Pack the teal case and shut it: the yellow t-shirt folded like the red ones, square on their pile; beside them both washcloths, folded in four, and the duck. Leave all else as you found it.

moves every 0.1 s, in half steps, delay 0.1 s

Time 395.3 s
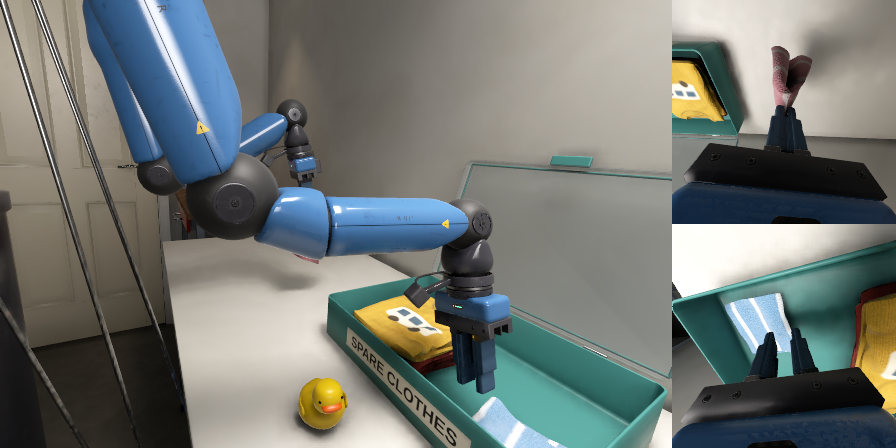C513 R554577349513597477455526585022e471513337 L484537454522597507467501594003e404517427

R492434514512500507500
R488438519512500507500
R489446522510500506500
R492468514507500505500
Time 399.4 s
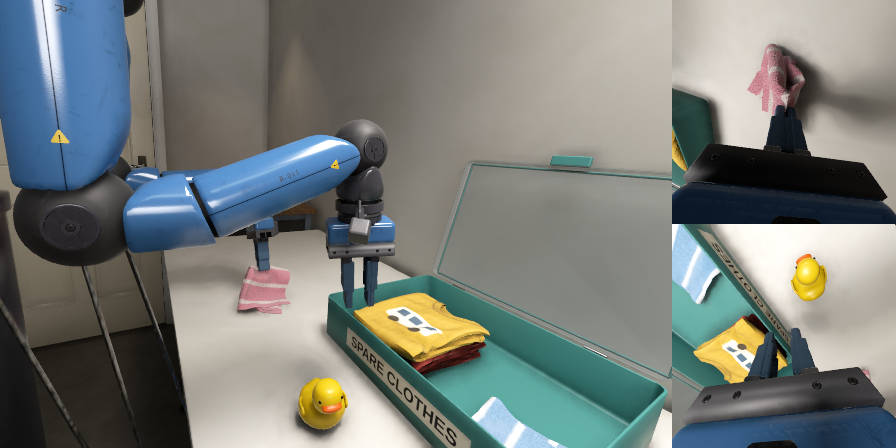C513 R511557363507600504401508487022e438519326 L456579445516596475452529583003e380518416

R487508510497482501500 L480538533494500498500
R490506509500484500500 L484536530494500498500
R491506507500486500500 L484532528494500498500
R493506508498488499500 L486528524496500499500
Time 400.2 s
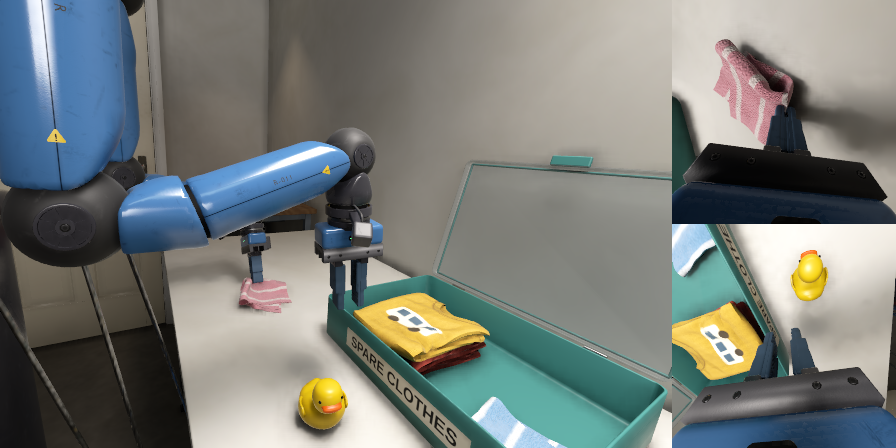C513 R507559367506600503406507467022e437519325 L450592456519593468454537580003e385519418

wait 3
L500498500500500500521
hold
L497494501
L497488503
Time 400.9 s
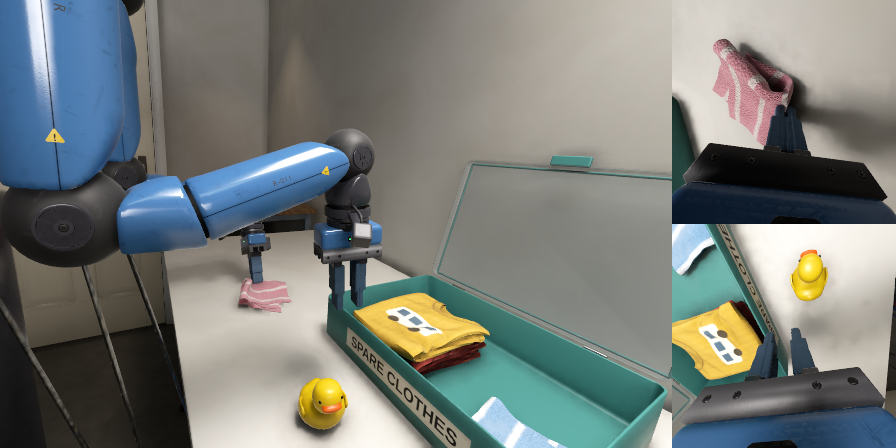C513 R507559367506600503406507466022e437519325 L450592457519593468454538580003e385519419

L495484507501500503500
L493482512503500503500
L491476516506500502500
L492472514506500502500
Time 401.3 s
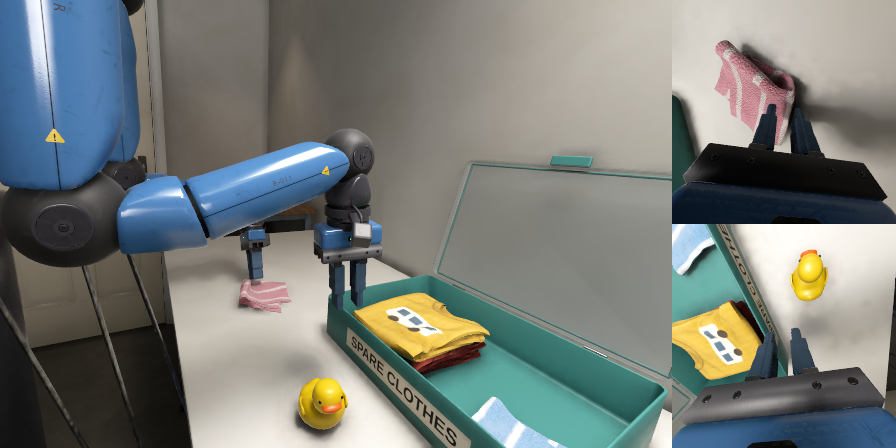C513 R507559367506600503406507466022e437519325 L449589458518593469453536581024e385519418

L494466510509502506500
L499462504510502506500
L511462494512504507500
L522464483516506509500
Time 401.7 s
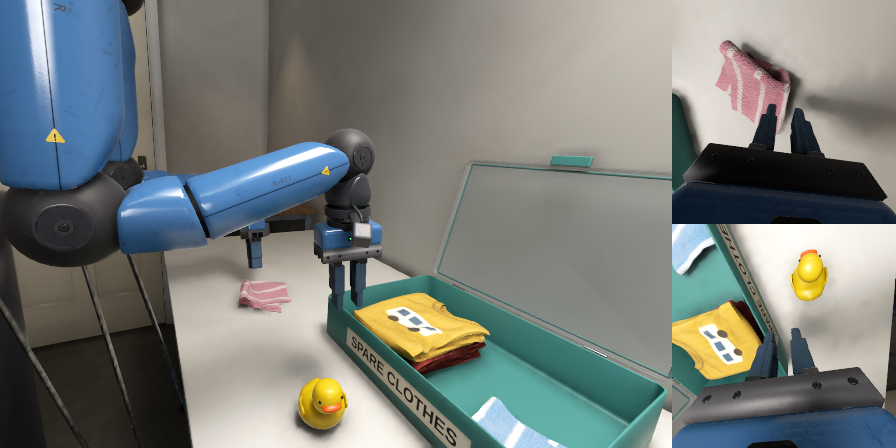C513 R507559367506600503406507466022e437519325 L447582460515596475453529583024e384519417

L532466474518508509500
L538472470516508509500
L539480466514508508500
L538488464515508506500
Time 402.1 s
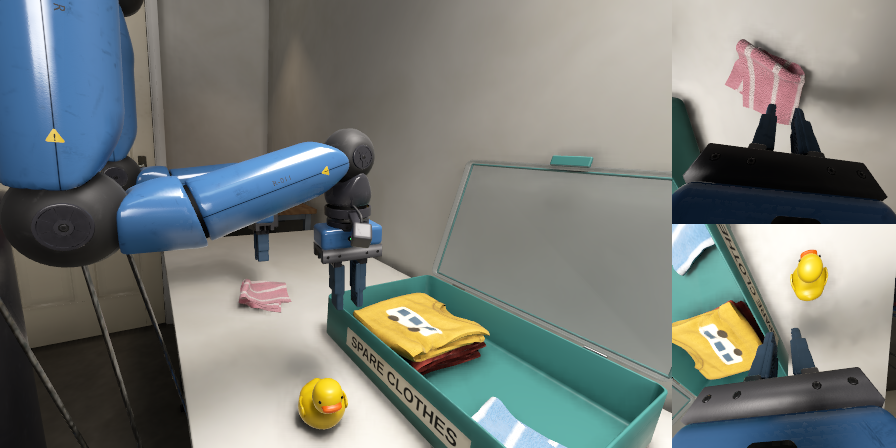C513 R507559367506600503406507466022e437519325 L454575455507599486456515588024e384519418

L536496463511510504500
L533500461507512503500
L532504459506514502500
L532508457506514502500
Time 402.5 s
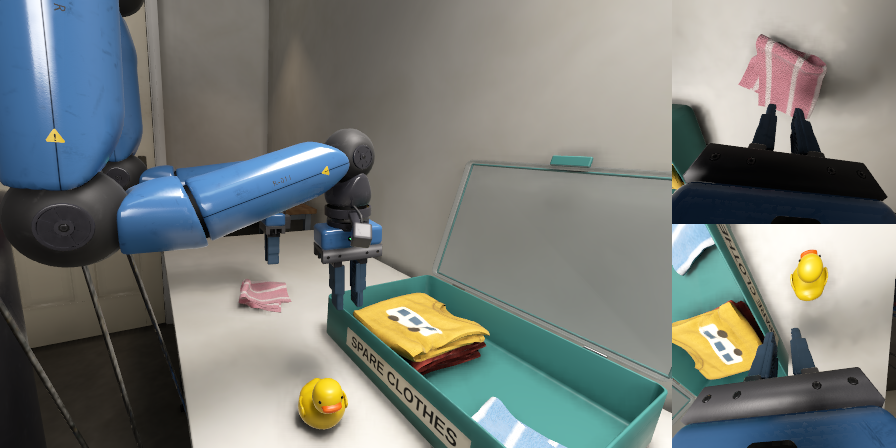C513 R507559367506600503406507466022e437519325 L462573447502600495462505593024e386519420

L532510459504512501500
L528512464504512501500
L520512471504508501500
L513508479502506501500
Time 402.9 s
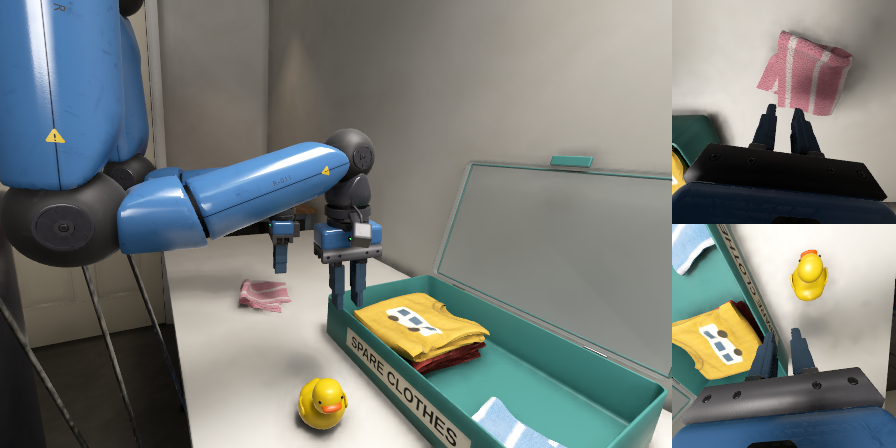C513 R507559367506600503406507466022e437519325 L469576438500600499472501596024e390519421

L507504488
hold
hold
hold
